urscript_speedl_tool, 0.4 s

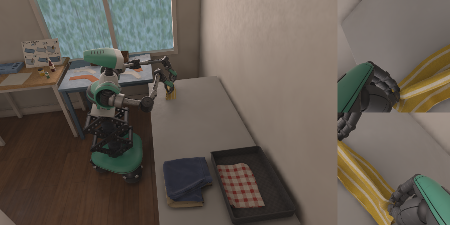R -76 1107 1694, -17 98 -2, 96 17 21, 0, tips 17 47 121, 20 60 126, 4 56 125, -13 50 122, -27 52 109. L -48 1126 1898, -30 95 0, -95 -30 -3, 0, tips 17 -48 121, 20 -61 126, 4 -53 123, -12 -52 122, -28 -54 109. Base. Camera 1173, -4 62 78, 100 6 0

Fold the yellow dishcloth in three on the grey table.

speedl(in_tool([-0.010, 0.049, 0.011, 0.17, 0.00, 0.00]), a=5) # right
rq_move(255) # right
set_thumb([0.000, 0.000, 0.000]) # right
set_index([0.000, 0.000, 0.000]) # right
set_middle([0.000, 0.000, 0.000]) # right
set_ring([0.000, 0.000, 0.000]) # right
set_little([0.000, 0.000, 0.000]) # right
speedl(in_tool([-0.004, -0.019, 0.006, -0.03, -0.01, 0.00]), a=5) # left
rq_move(255) # left
set_thumb([0.000, 0.000, 0.000]) # left
set_index([0.000, 0.000, 0.000]) # left
set_middle([0.000, 0.000, 0.000]) # left
set_ring([0.000, 0.000, 0.000]) # left
set_little([0.000, 0.000, 0.000]) # left
set_base([0.000, 0.000, 0.000])
